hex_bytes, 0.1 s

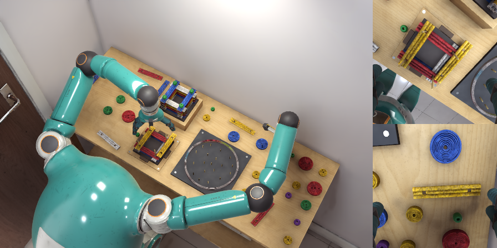R 328 1543 720, 0 100 1, 55 -1 84, 126, tips 0 -74 146, 12 72 147, -12 73 146. L -155 1444 765, -1 100 0, 100 1 3, 126, tips 0 74 146, 12 -73 147, -12 -73 147. Base. Camera 1612, -2 88 48, 100 2 0

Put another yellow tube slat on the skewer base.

8008008008008008000008008008008008008008008008007F782F8248007FC9A1000800800800800800800800800800800800800
